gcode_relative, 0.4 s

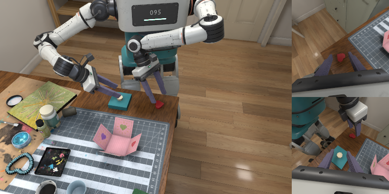R 333 -206 86, -13 69 -71, 98 18 0, 54. L 373 -14 65, 37 33 -87, 67 -74 0, 66. Base. Camera 1038 -154 767, -69 8 -72, 13 99 -1

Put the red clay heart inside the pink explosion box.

T2 G91 G1 X3.1 Y1.8 Z-23.5 A0.0 B0.0 C0.5 S66.1
